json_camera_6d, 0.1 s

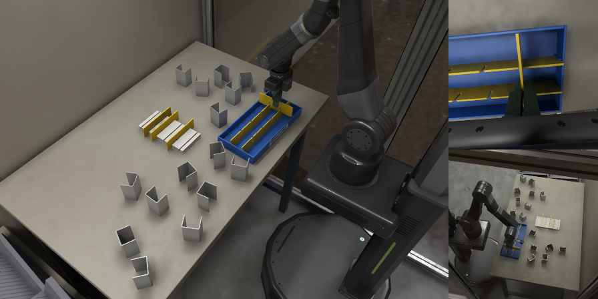R 190 -171 1338, 3 68 73, 63 -59 51, 2. Base. Camera 960, 0 -66 -75
{"arm": {"position": [0.190, -0.171, 1.338], "rotation": [-0.779, -0.441, 0.445, 0.626, -0.586, 0.515], "gripper": 0.002}, "base": [0.000, 0.000, 0.000]}

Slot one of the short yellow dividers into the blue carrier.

{"arm": {"position": [0.191, -0.167, 1.341], "rotation": [-0.780, -0.462, 0.422, 0.626, -0.584, 0.517], "gripper": 0.000}, "base": [0.000, 0.000, 0.000]}
